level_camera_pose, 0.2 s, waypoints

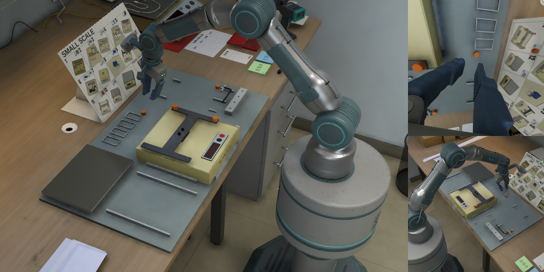R -194 1137 1535, -15 98 13, -76 -20 62, 24. Base. Camera 1259, 1 66 75, 100 -1 0
R452784634485598513424480562024 B500500500

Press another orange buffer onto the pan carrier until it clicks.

R445793637483598513421479557024
